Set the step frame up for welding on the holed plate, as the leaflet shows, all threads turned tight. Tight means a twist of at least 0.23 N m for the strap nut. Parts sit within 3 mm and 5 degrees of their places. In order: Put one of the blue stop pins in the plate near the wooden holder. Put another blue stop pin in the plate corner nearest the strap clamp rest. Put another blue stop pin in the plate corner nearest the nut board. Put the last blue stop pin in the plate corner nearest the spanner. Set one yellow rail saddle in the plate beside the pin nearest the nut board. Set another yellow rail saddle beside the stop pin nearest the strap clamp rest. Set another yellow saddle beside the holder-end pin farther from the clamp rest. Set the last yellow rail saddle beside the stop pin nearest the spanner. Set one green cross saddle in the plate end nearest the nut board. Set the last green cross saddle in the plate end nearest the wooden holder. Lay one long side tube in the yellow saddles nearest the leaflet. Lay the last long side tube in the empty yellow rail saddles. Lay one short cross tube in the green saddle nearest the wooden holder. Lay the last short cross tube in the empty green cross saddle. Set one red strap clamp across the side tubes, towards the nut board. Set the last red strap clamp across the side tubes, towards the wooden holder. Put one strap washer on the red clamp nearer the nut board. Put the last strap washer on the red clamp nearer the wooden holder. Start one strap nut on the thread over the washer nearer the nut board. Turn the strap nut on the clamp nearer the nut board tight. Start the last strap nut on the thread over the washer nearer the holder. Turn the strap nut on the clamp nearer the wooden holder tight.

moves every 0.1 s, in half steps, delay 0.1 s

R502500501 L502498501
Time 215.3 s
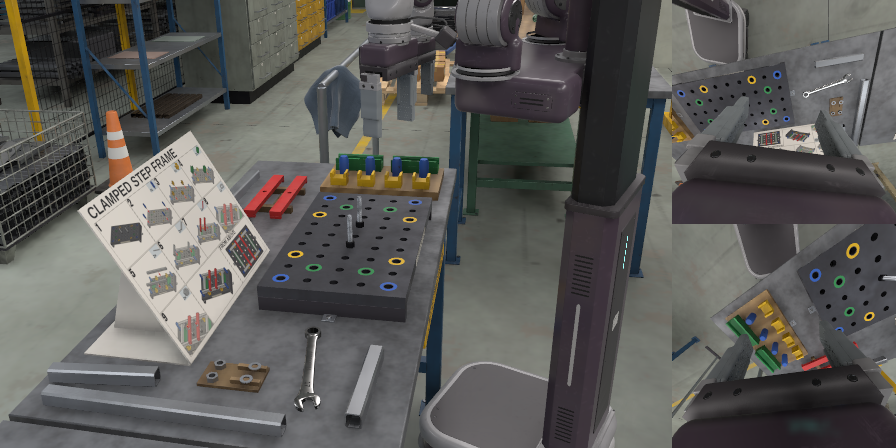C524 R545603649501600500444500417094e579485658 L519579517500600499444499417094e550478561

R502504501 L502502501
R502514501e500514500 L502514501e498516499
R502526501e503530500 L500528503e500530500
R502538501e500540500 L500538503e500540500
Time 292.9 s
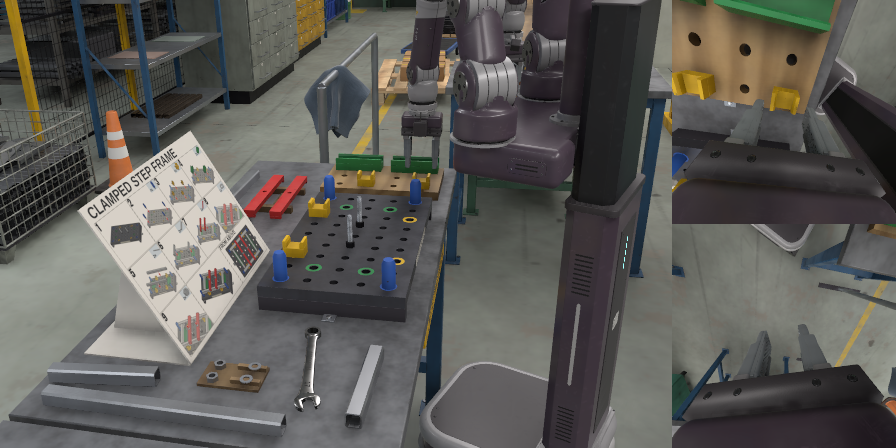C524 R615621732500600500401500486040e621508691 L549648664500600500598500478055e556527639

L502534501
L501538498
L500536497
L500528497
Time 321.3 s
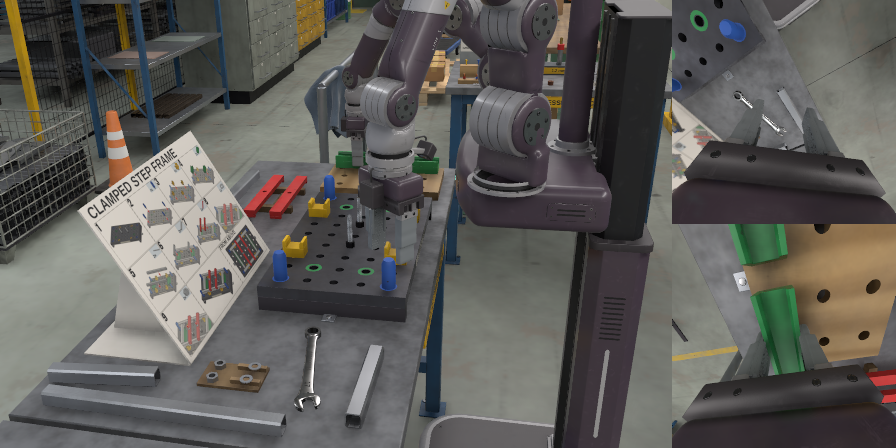C524 R512658702501600500478500402041e542547670 L517621490500600500559500419055e551509514

R501452498
R501464498
R501478498
hold
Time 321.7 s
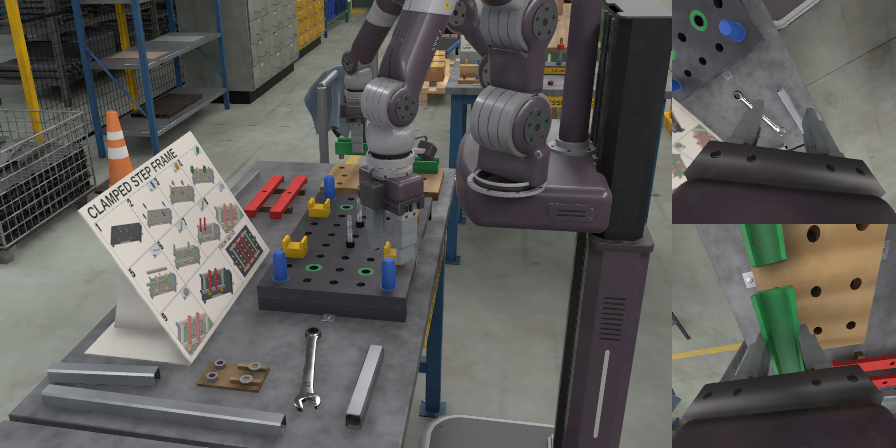C524 R512649702501600500478500402041e545541667 L518621490500600500559500419055e551509514

hold
hold
R503492490
R504490478
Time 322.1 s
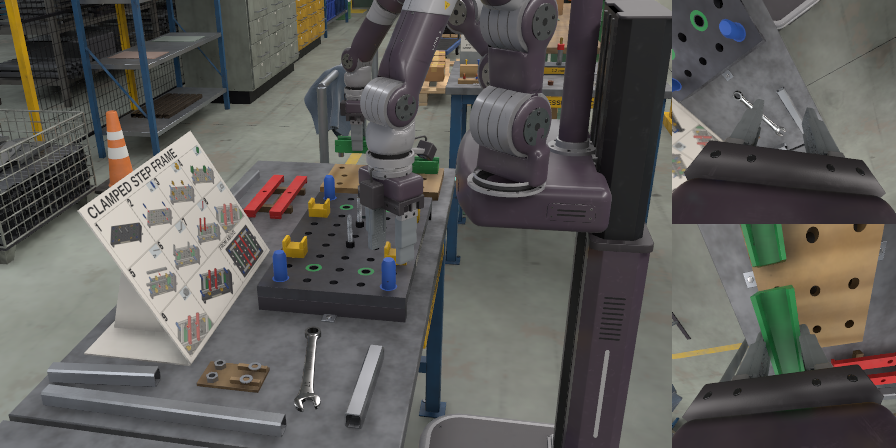C524 R512648702501600500478500402041e545540667 L518621490500600500559500419055e551509514

R504484458
R506480438
R506474418
R507472403
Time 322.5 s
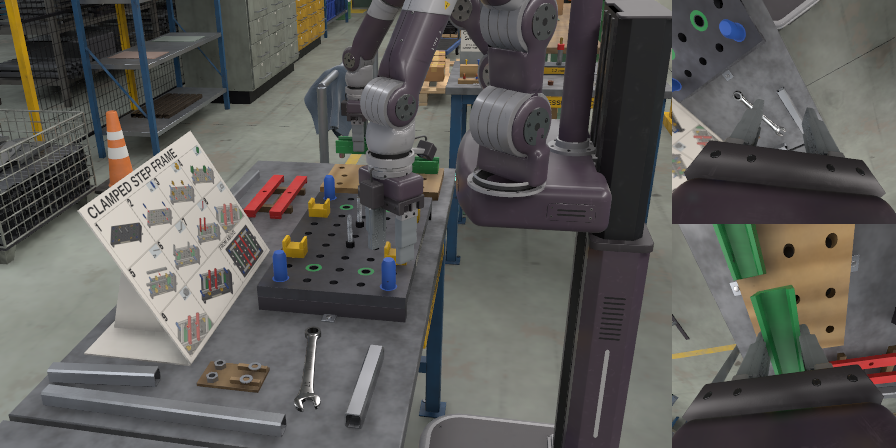C524 R513645691501600500478500402041e545535662 L518621490500600500559500419055e551509514

R507470396
R509470394
R510470393e507458440 Le502500501
R509470394
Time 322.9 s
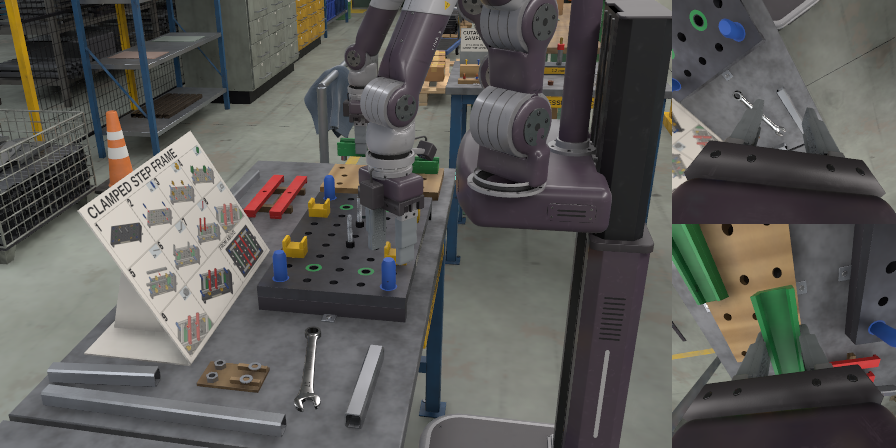C524 R515639669501600501478501402041e547526649 L518622490500600500559500419055e551509514

R507470393
R508470392
R507472390
R504474391
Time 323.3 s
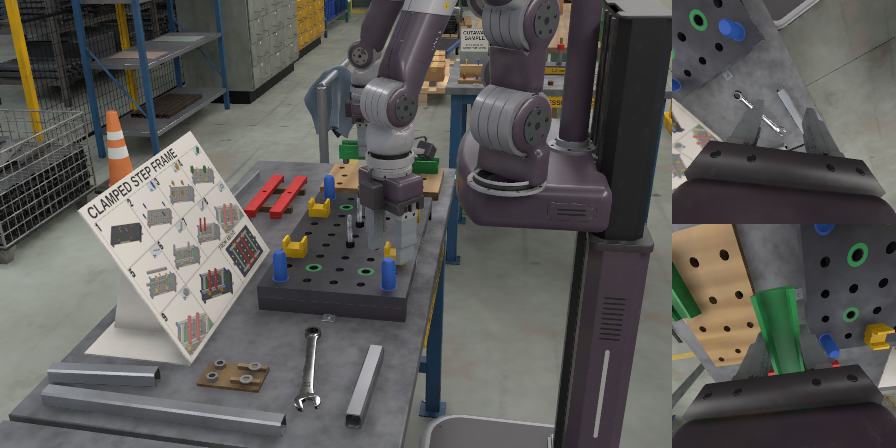C524 R516634646501600501478501402041e550518635 L517622490500600500559500419055e551509514

R501476391
R497478393
R494482391
R489484390
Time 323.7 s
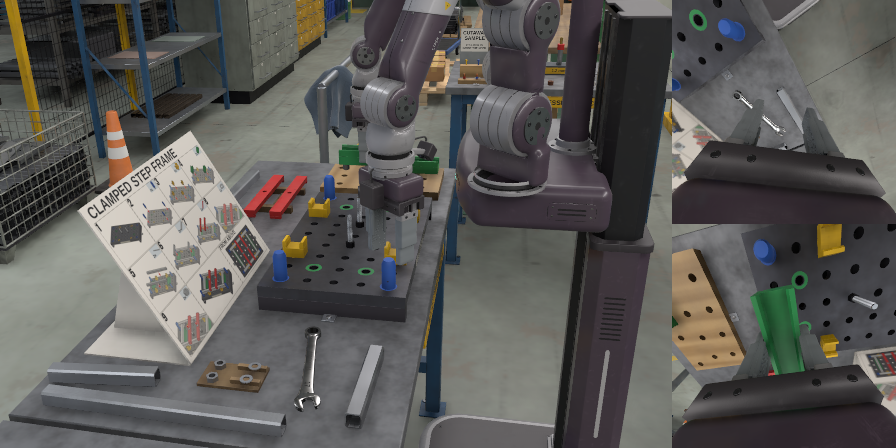C524 R516629622501600501478501402041e553514622 L518622490500600500559500419055e551509514

R487488390
R482490390
R478492392
R477494393
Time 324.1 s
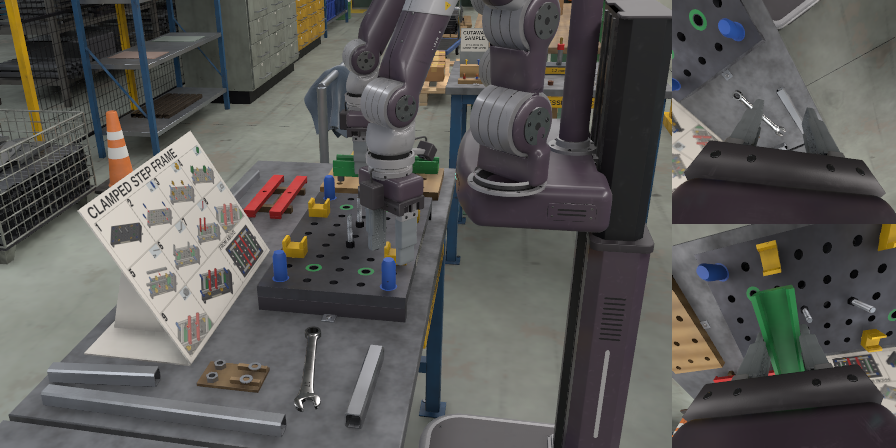C524 R512628599501600501478501402041e552515611 L518622490500600500559500419055e551509514

R475496392
R475496392
R476496395
R476494395
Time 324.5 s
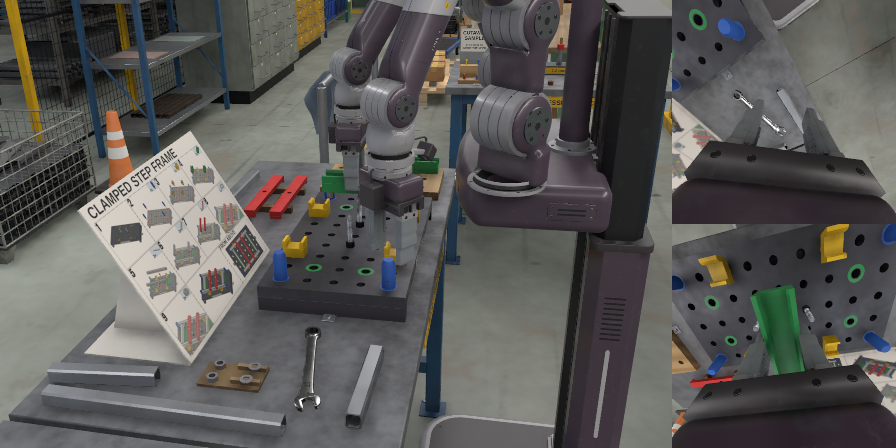C524 R506627575501600501478501402041e548519599 L517622490500600500559500419055e551509514

R476496395
R475502397
R478520409
R482538424
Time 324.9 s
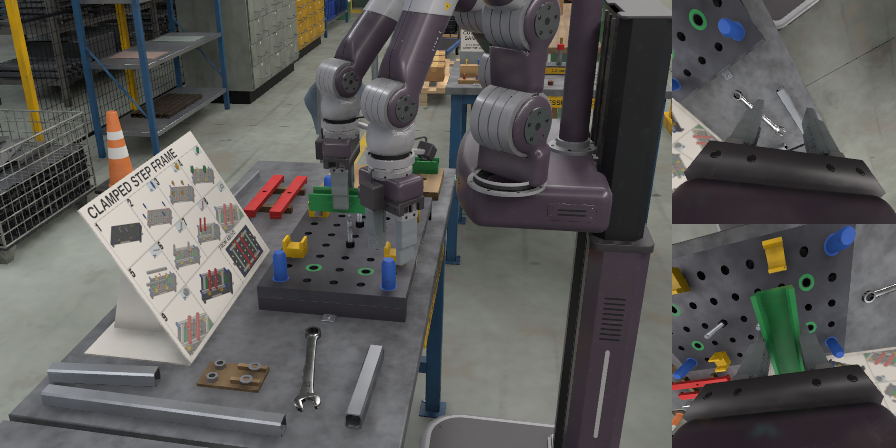C524 R501629553501600501478501402041e544527587 L518622490500600500559500419055e551509514

R488552446
R493558470
R498550489
R502534497
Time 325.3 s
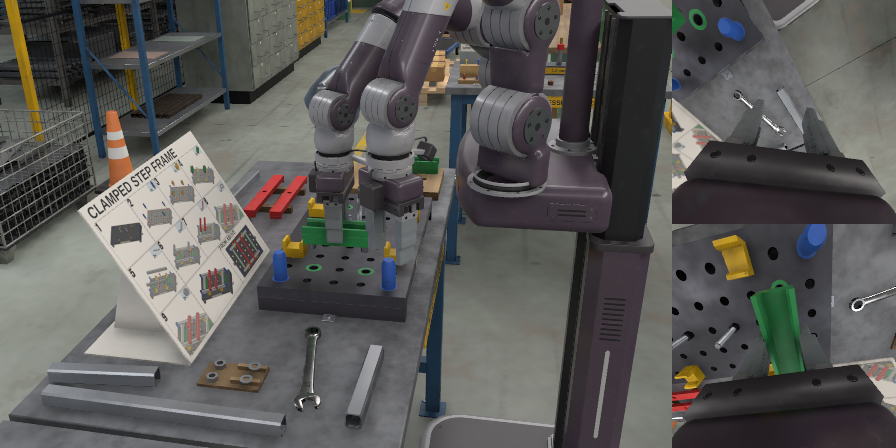C524 R498641543501600501478501402041e539538578 L517622490500600500559500419055e551509514

R501518498
R500506500499500502500
R502500501
hold
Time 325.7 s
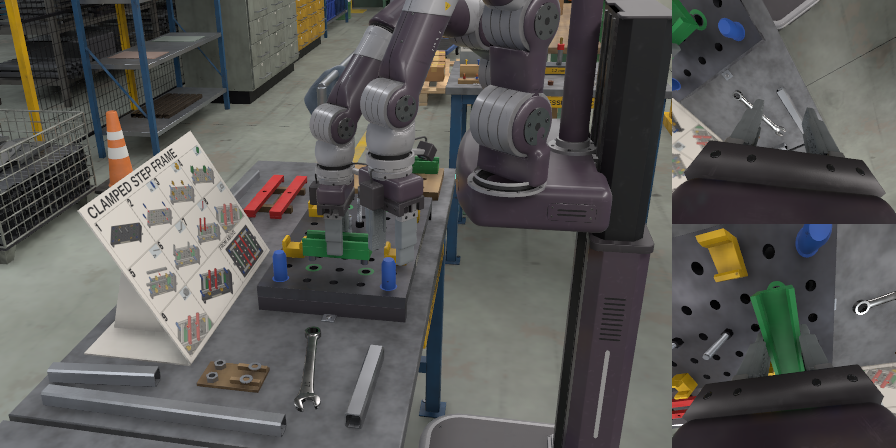C524 R498645543501600500478500402041e538542576 L517622490500600500559500419055e551509514

hold
hold
hold
R502496504
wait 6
R504504501
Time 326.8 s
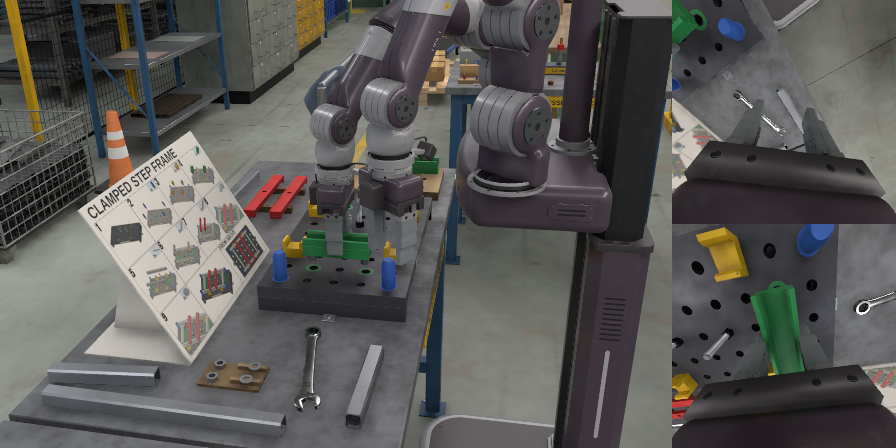C524 R498645543501600500478500402041e538542576 L517622490500600500559500419055e551509514

R504512501
R504516501
R504516501500500500500
R504518501
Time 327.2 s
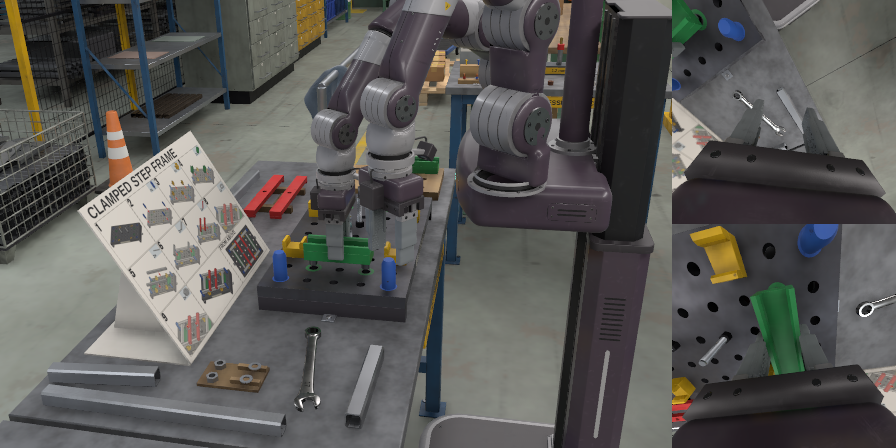C524 R498648543501600500478500402041e537543576 L517622490500600500559500419055e551509514

R502518501
R503516502
R503512502
hold
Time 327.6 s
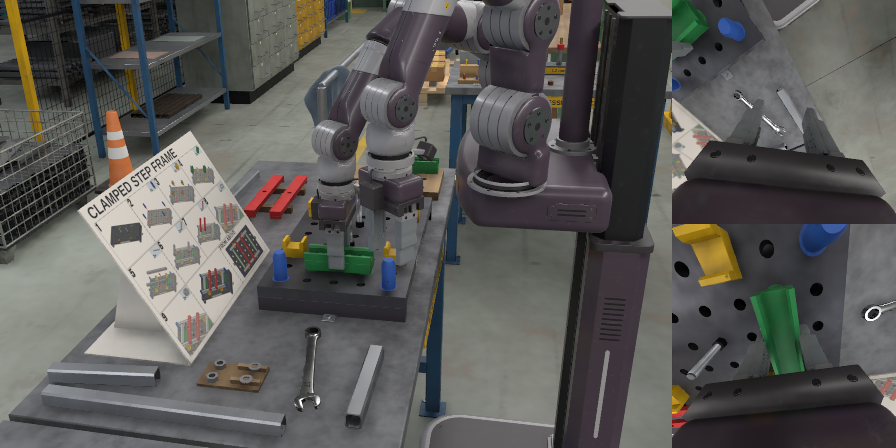C524 R499652543501600500478500402041e536546575 L517622490500600500559500419055e551509514

hold
hold
R502500501500500500514
hold
hold
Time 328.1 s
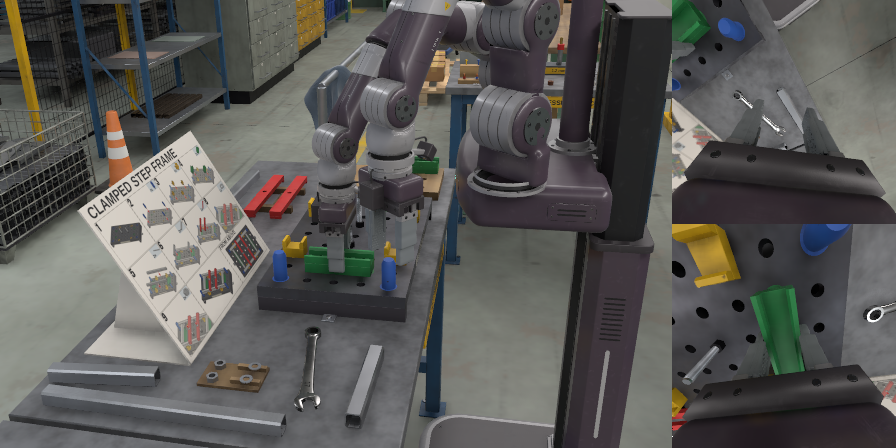C524 R499653543501600500478500402044e536547575 L518622490500600500559500419055e551509514

hold
R502492501
R503482502
R503466502
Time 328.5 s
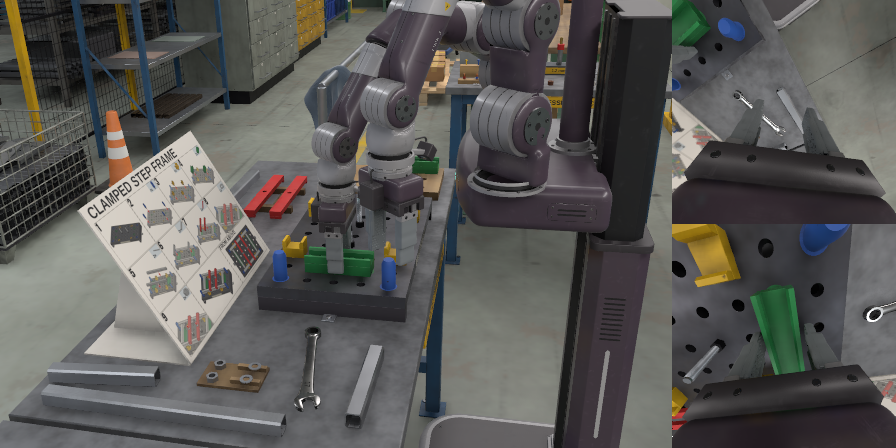C524 R498653543501600500478500402055e536547575 L517622490500600500559500419055e551509514

R502448501
R507432508
R518424523
R534436548502500501500
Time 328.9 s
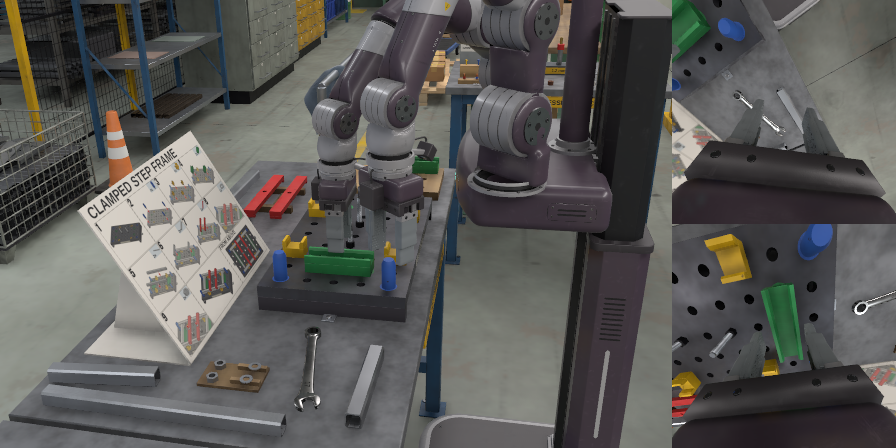C524 R499641544500600500478500402055e539540577 L517622490500600500559500419055e551509514

R554468572
R564492588
R564500595
R563502596
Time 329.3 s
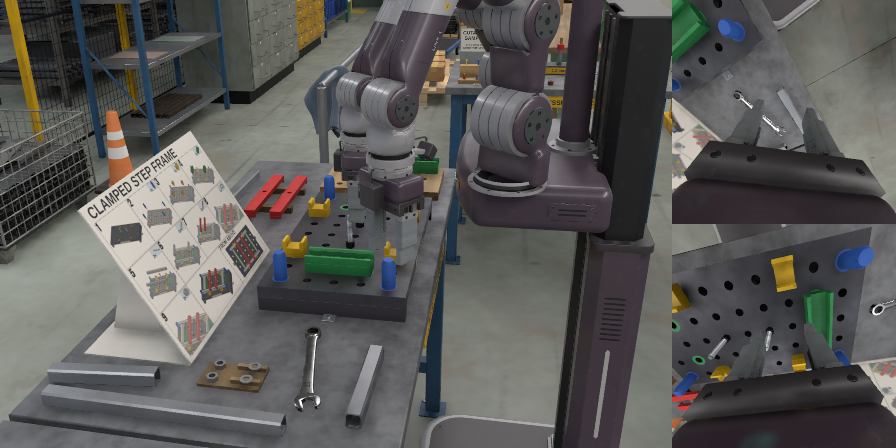C524 R509635557499600500478500402055e547526586 L518622490500600500559500419055e551509514

R559502599
R553502604
R546504606
R539508609
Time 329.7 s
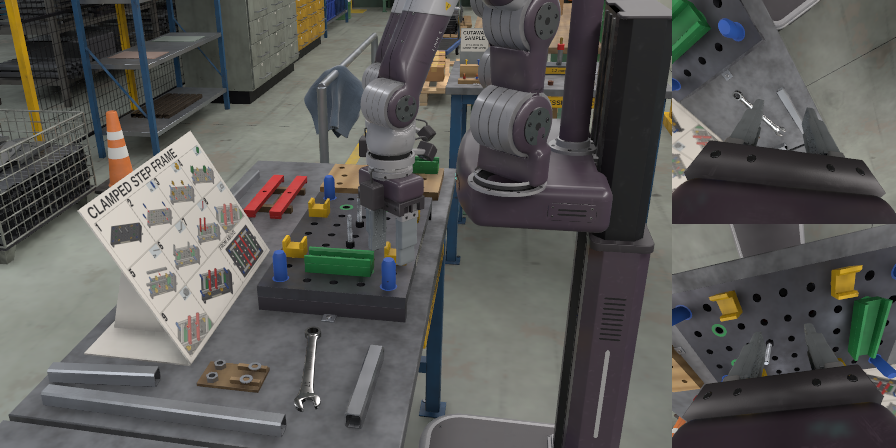C524 R522635581500600500478499402055e553519598 L518622490500600500559500419055e551509514

R532508611
R530508614
R528508613e498490556 Le502500501
R527510615
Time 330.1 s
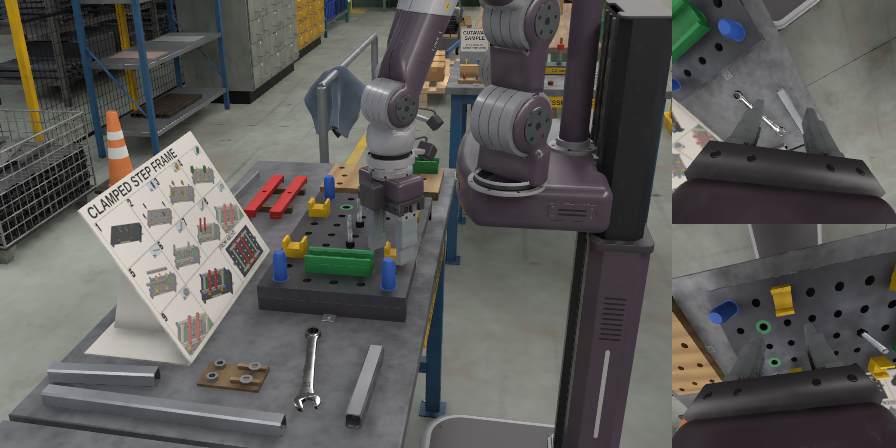C524 R529637604500600499478499402055e556515610 L518622490500600500559500419055e551509514

R527510615
R527508615
R527508615
R527508615
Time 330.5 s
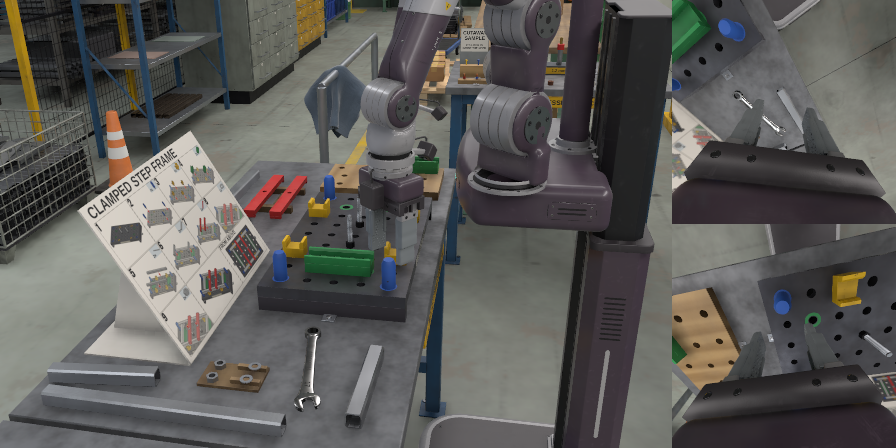C524 R535639628500600499478499402055e556515623 L518622490500600500559500419055e551509514

R527508615
R527508615
R529508616
R527508615
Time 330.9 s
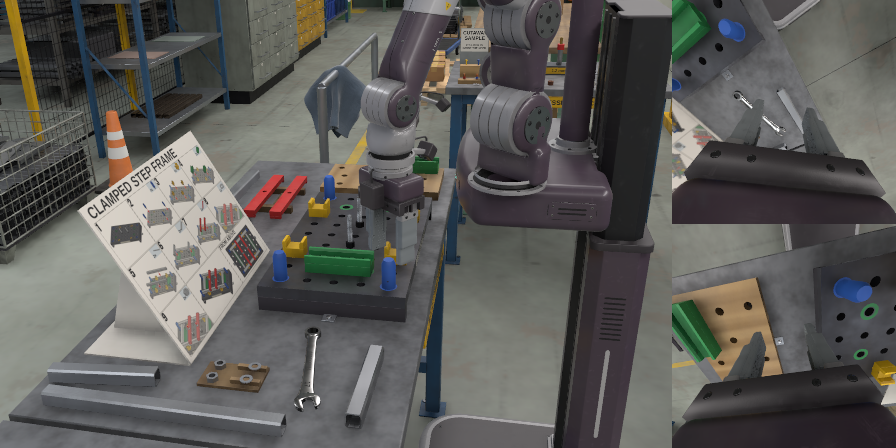C524 R539640649500600499478498402055e558516639 L518622490500600500559500419055e551509514

R528508613
R528508613
R528508613
R526508606
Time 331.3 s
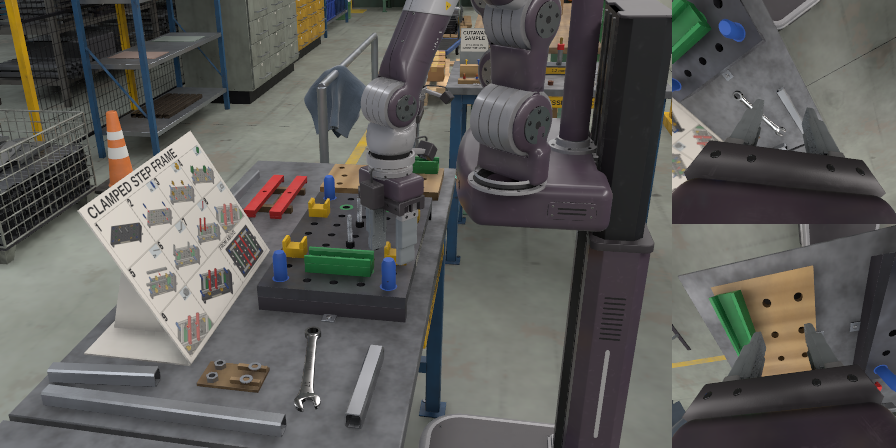C524 R545642676499600499478498402055e562520653 L518622490500600500559500419055e551509514

R525512591
R518518566
R510524537
R505524516
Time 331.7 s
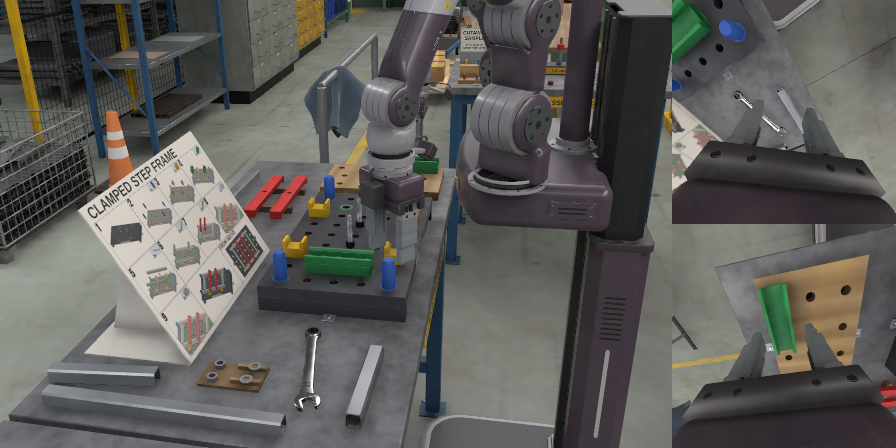C524 R549646693499600499478499402055e565526665 L518621490500600500559500419055e551509514

R502516504
hold
hold
hold
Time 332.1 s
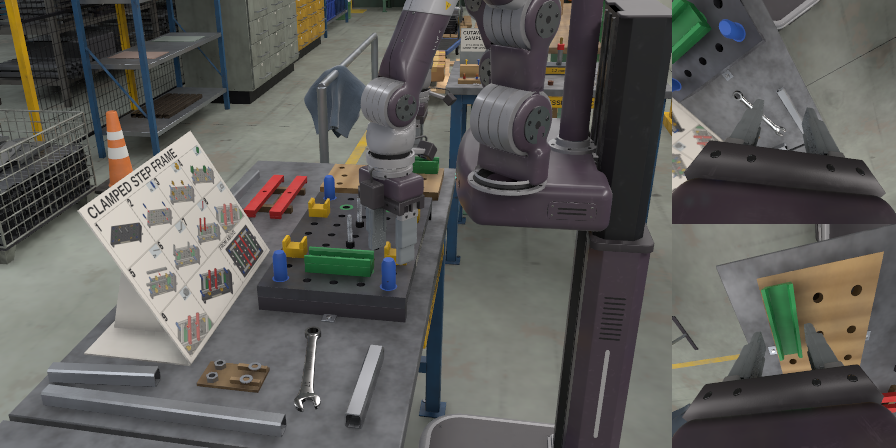C524 R549649694500600500478500402055e564529668 L518621490500600500559500419055e551509514

hold
hold
R500500497
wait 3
R501510498
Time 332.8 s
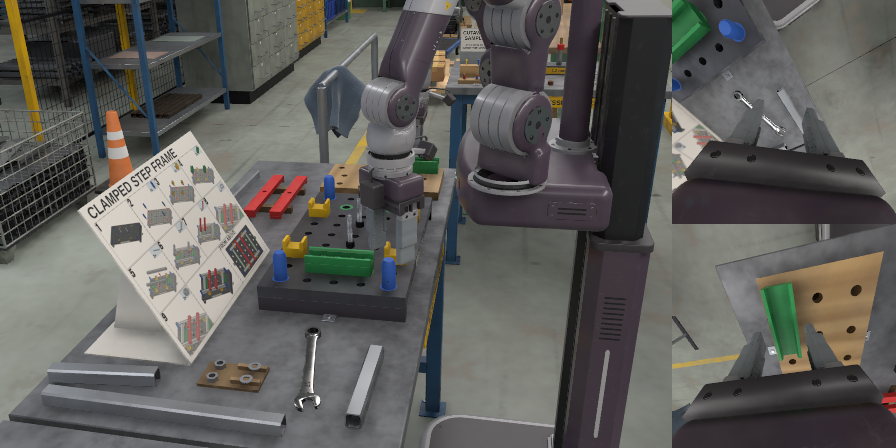C524 R549649694500600500478500402055e564529667 L518621490500600500559500419055e551509514

R500522497
R497536498
R498546499500500500500
R501540498
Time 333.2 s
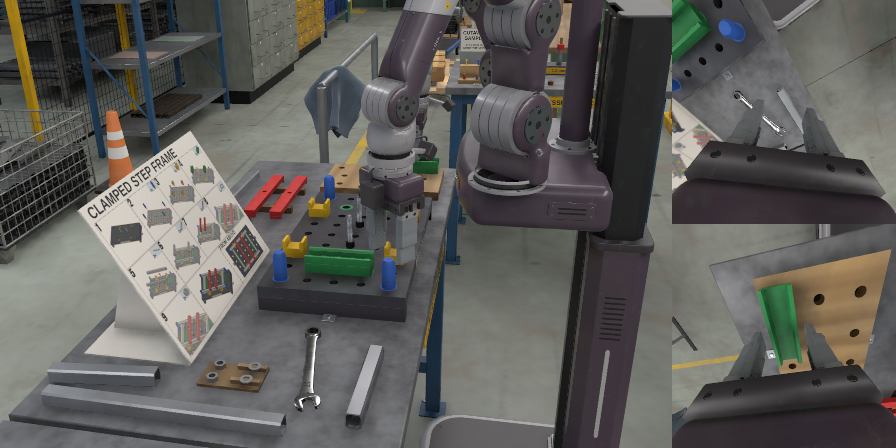C524 R549652694500600500478500402055e562532670 L518621490500600500559500419055e551509514

R500526500
R501512498
R501502498
hold
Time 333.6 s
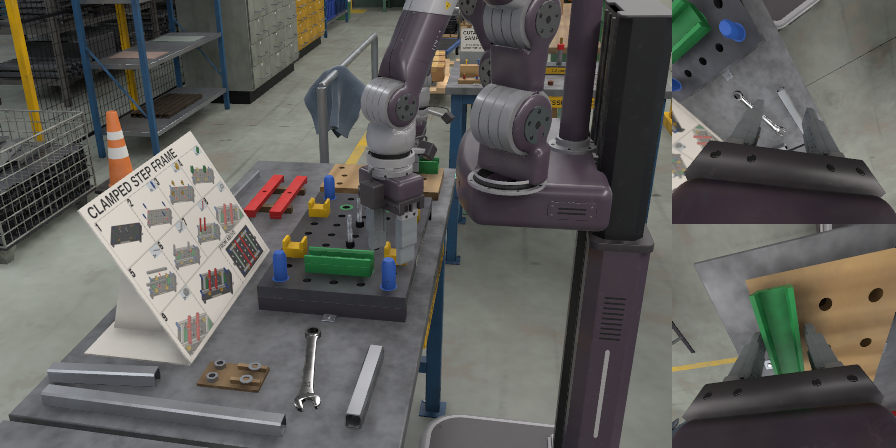C524 R549660694500600499478499402055e560537673 L518621490500600500559500419055e551509514

R501498498500500500482
hold
hold
hold
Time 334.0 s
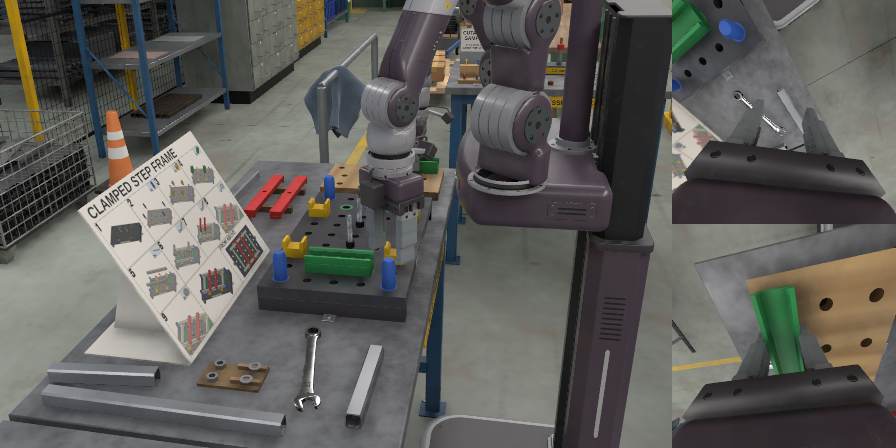C524 R549660694500600500478500402041e560537673 L518621490500600500559500419055e551509514

R501498498500500500490
R501492498500500500490
R501484498500500500490
R501470498
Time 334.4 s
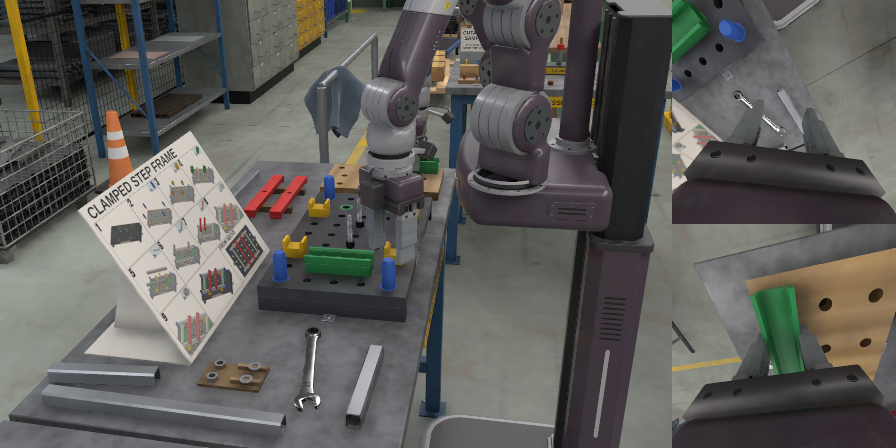C524 R549660694500600499478499402041e560537673 L518621490500600500559500419055e551509514

R501458498
R501450498
R500452500
R500466500
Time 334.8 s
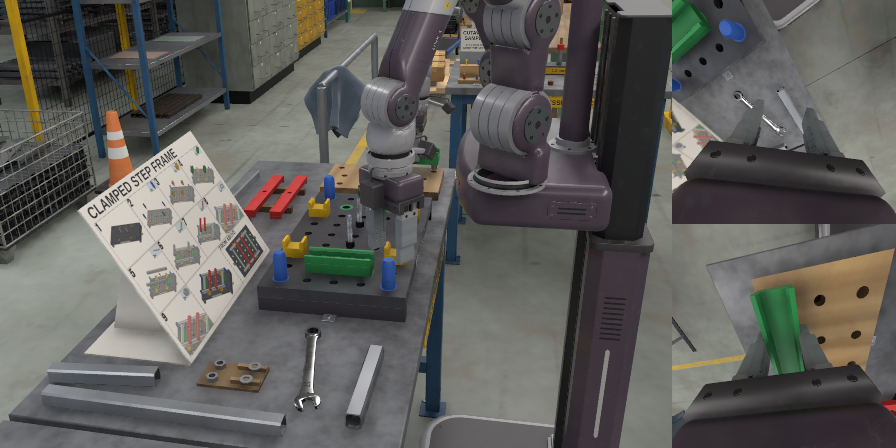C524 R549652694500600500478499402041e562531669 L518621490500600500559500419055e551509514

R500478500
R501488498
hold
hold
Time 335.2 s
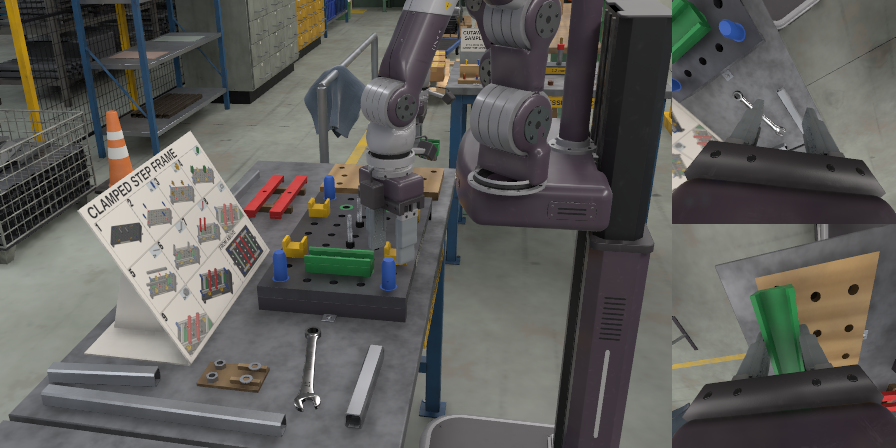C524 R549648694500600499478499402041e564528667 L518621490500600500559500419055e551509514

R497494490
R493492480
R484490461
R476488442
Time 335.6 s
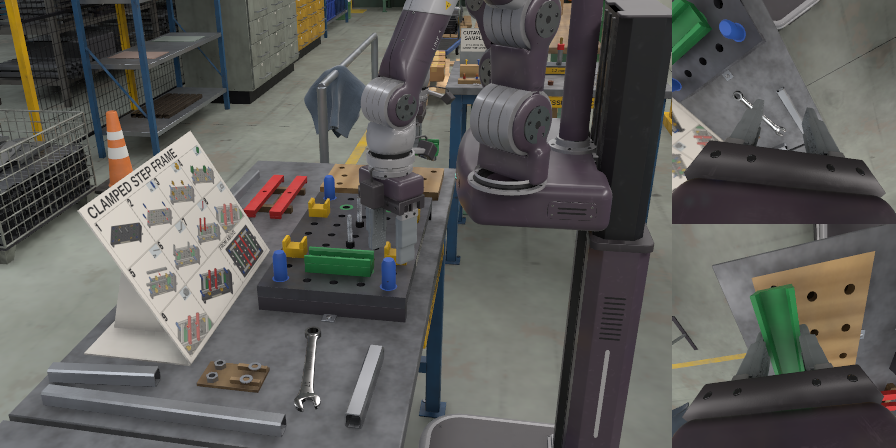C524 R548647692500600500478500402041e563527665 L518621490500600500559500419055e551509514

R467484423
R464482408
R461480401
R459480400
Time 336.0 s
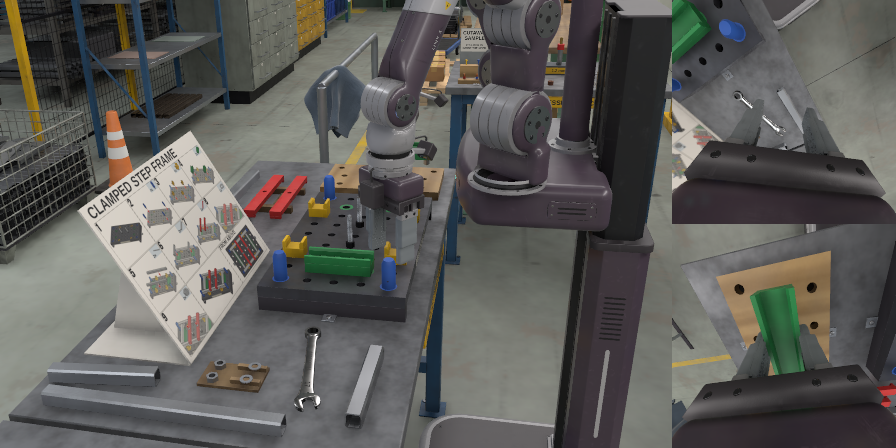C524 R541645676500600500478500402041e559523656 L518621490500600500559500419055e551509514

R459482397
R459482397
R459480400
R459480400
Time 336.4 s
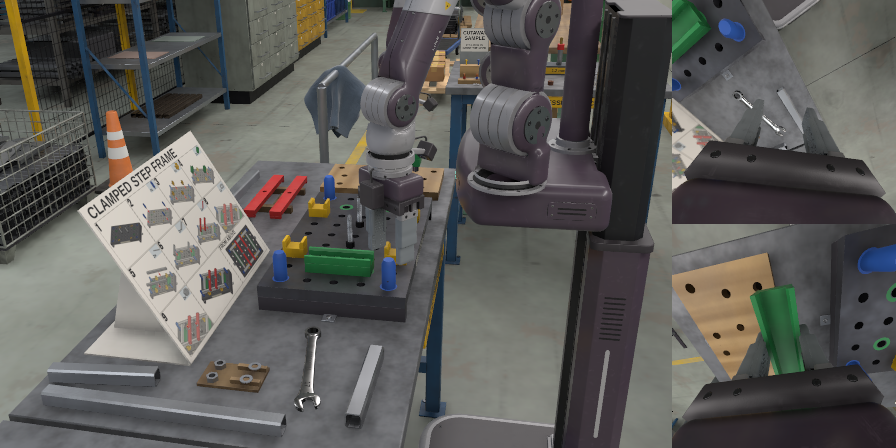C524 R533642657500600501478501402041e554519641 L518621490500600500559500419055e551509514

R461480399
R458480399
R458482399
R462486404
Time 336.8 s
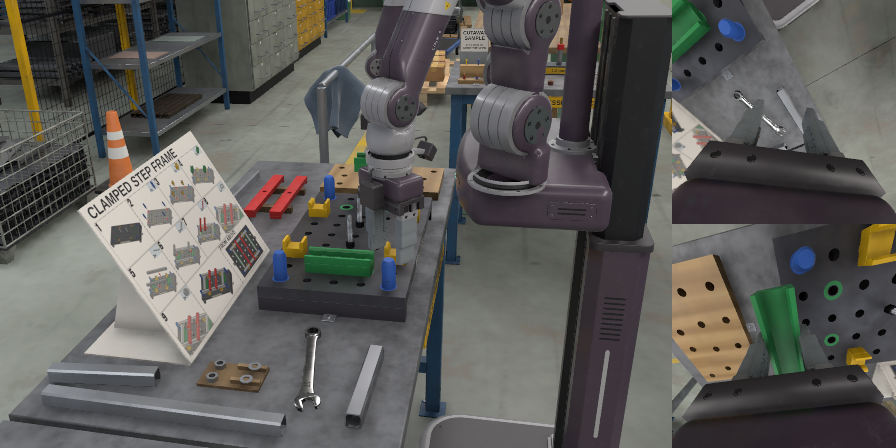C524 R523638633501600501478501402041e551517627 L518622490500600500559500419055e551509514

R468506422
R477528443
R488534469
R496528489
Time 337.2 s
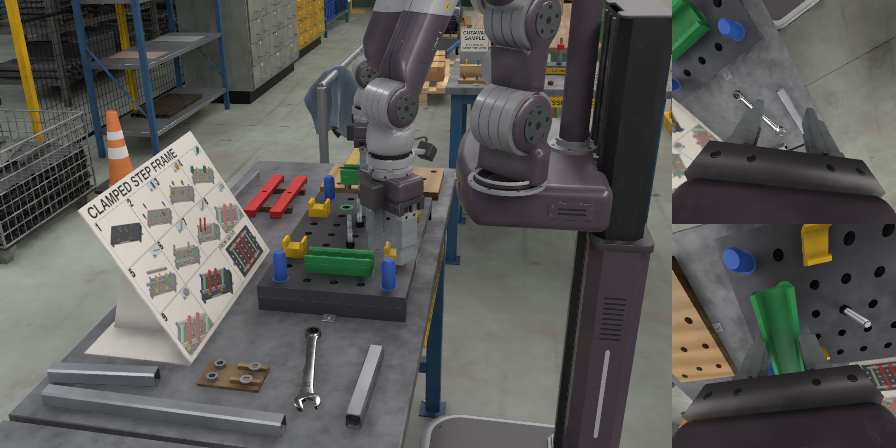C524 R516640616501600500478501402041e546520618 L518622490500600500559500419055e551509514

R501518498
R502508501
hold
hold
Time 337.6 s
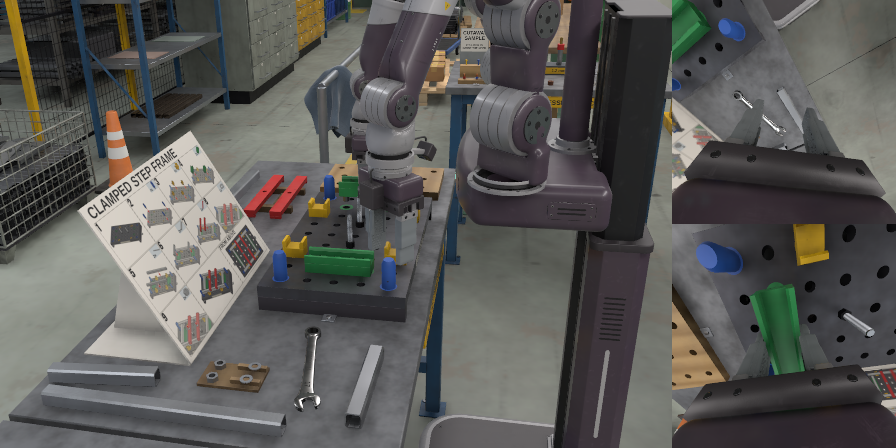C524 R515645615500600500478500402041e542523617 L517622490500600500559500419055e551509514

hold
hold
hold
R503496502
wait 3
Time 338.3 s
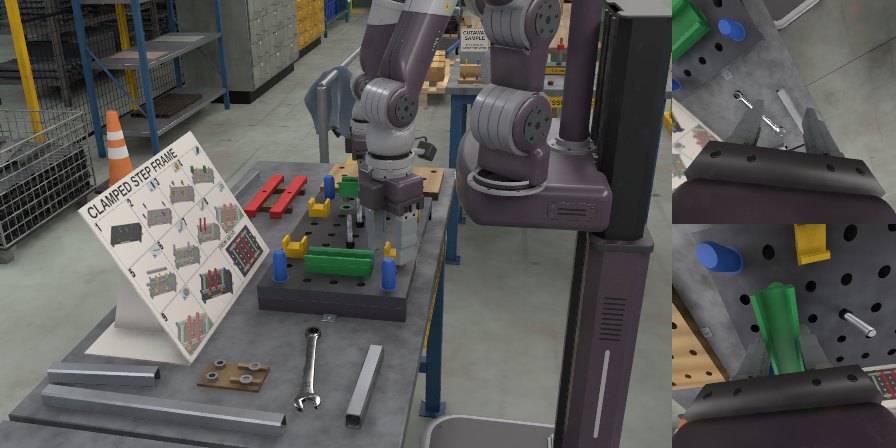C524 R515645615500600500478500402041e542523617 L517622490500600500559500419055e551509514

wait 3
R503504502
R503514502
R502518501
R502518501
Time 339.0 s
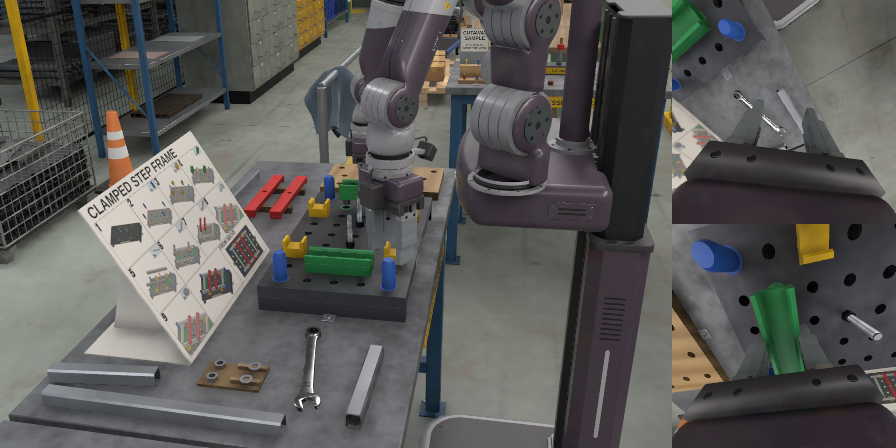C524 R515647615500600500478500402041e541525617 L518622490500600500559500419055e551509514

R502518501
R504516501
R503514500
R503512500
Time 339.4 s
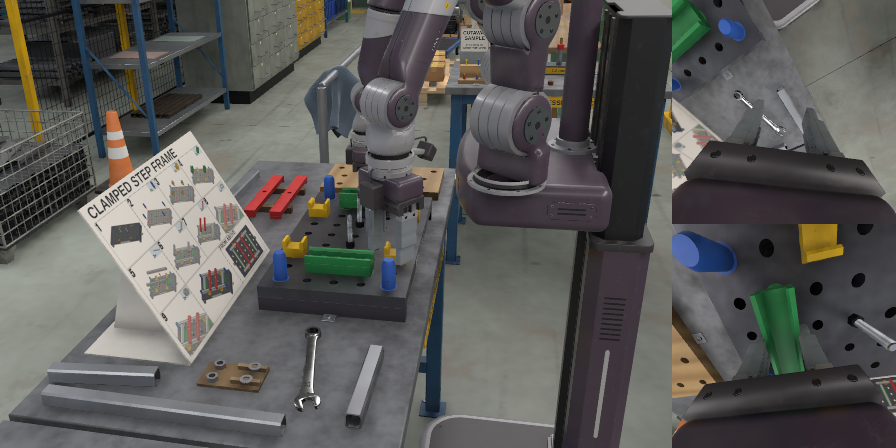C524 R515652616500600500478500402041e538528617 L517622490500600500559500419055e551509514

R503506502
hold
hold
hold
R502496501
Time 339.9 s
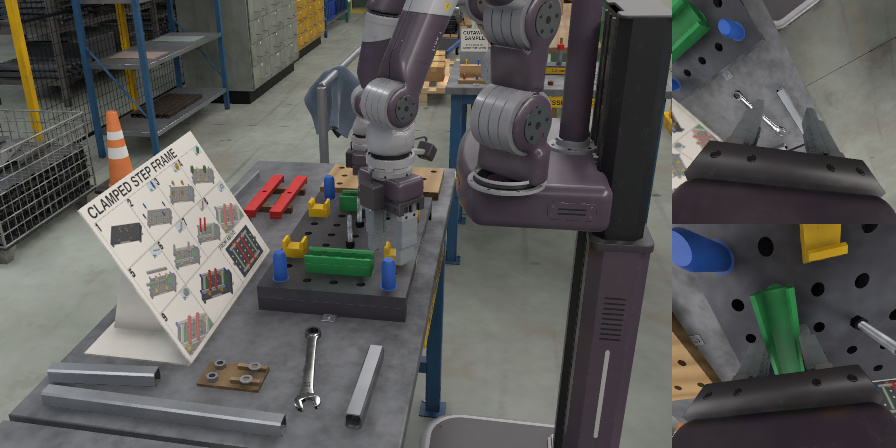C524 R515653616500600500478500402041e536529617 L517622490500600500559500419055e551509514

hold
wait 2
R502498501500500500514
hold
hold
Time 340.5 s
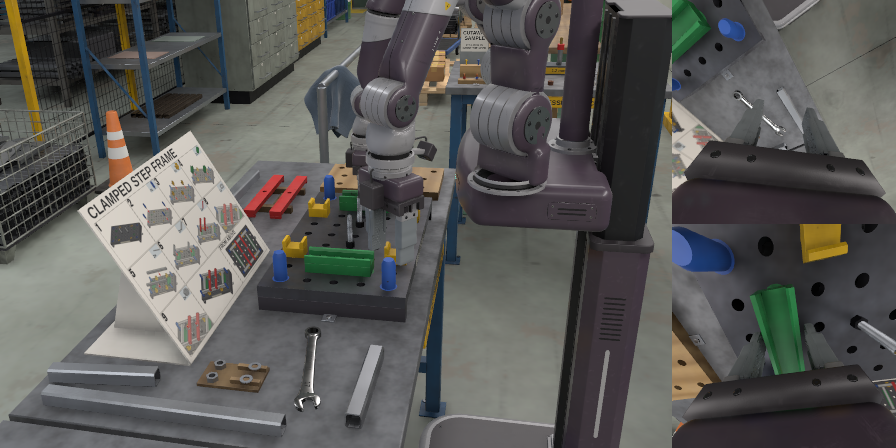C524 R515653616500600500478500402055e536529617 L518622490500600500559500419055e551509514

hold
R502496501
R503488500
R504472501
R504452501
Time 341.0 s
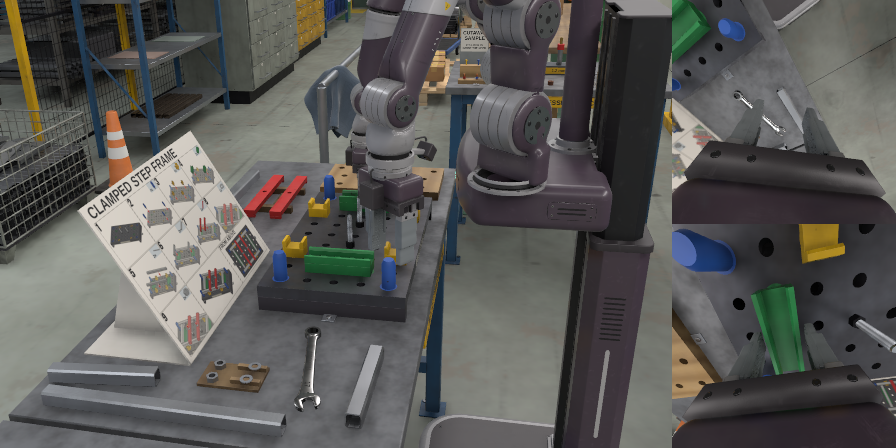C524 R515651616500600500478500402055e537529617 L517622490500600500559500419055e551509514

R500442507500496500497
R492450524500484500500
R486466542500474500500
R482484551500468500500
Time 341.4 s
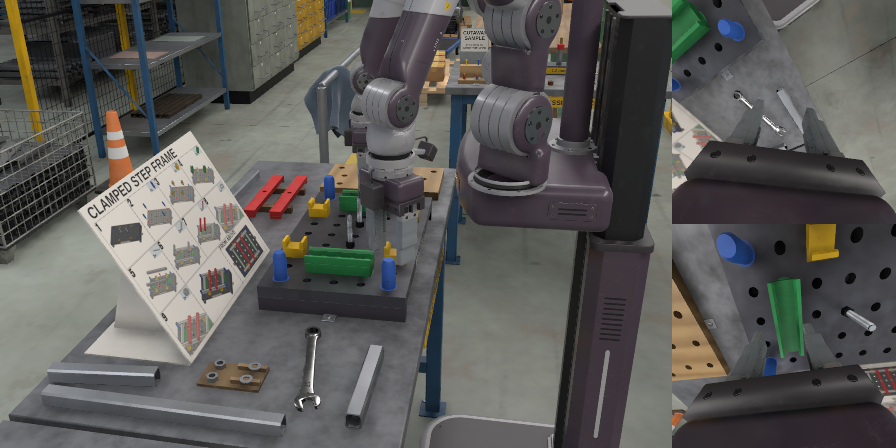C524 R514641619500600500486500401052e544521619 L518622490500600500559500419055e551509514

R478496556501464498495
R479500559503462500500
R479500559502462501500
R478500556502462501500
